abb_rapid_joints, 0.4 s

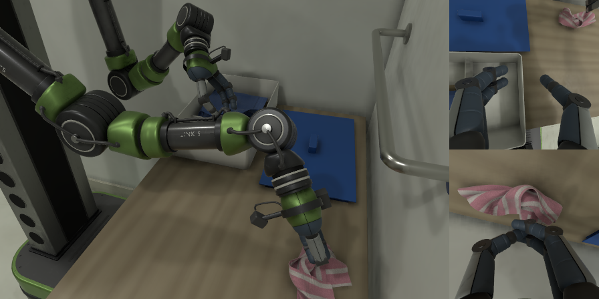R joints -5 42 60 -39 -70 -99, 811 -222 77, 36 5 -93, -40 91 -10, 0, tips 0 -2 134, 12 -10 138, -12 -10 138. L joints -9 5 130 45 -93 103, 531 58 171, 54 -18 -82, -11 -98 15, 53, tips 0 35 146, 12 -34 147, -12 -34 147. Torso joints 477. Base. Camera 785 -626 574, -28 76 -58, 94 34 -1
T_ROB_R: MoveAbsJ [-4.8,41.8,60.3,-38.7,-69.9,-99.1], vmax, fine, tool0;
T_ROB_R: g_MoveTo 0.0;
T_ROB_R: Set_thumb [0.0,-2.1,134.4];
T_ROB_R: Set_index [11.5,-10.1,137.7];
T_ROB_R: Set_middle [-11.5,-10.5,137.9];
T_ROB_L: MoveAbsJ [-9.0,4.9,130.3,45.2,-92.7,102.8], vmax, fine, tool0;
T_ROB_L: g_MoveTo 52.6;
T_ROB_L: Set_thumb [0.0,35.5,145.7];
T_ROB_L: Set_index [11.5,-34.2,146.7];
T_ROB_L: Set_middle [-11.5,-34.3,146.8];
Set_torso [477.1];
Set_base [0.0,0.0,0.0];

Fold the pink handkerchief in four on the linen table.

T_ROB_R: MoveAbsJ [-4.2,38.6,67.2,-33.0,-66.5,-120.4], vmax, fine, tool0;
T_ROB_R: g_MoveTo 29.3;
T_ROB_R: Set_thumb [0.0,-27.6,140.4];
T_ROB_R: Set_index [11.5,20.2,148.5];
T_ROB_R: Set_middle [-11.5,18.9,148.6];
T_ROB_L: g_MoveTo 52.8;
T_ROB_L: Set_thumb [0.0,35.7,145.7];
T_ROB_L: Set_index [11.5,-34.9,146.6];
T_ROB_L: Set_middle [-11.5,-34.4,146.8];
Set_base [0.0,-0.1,0.0];
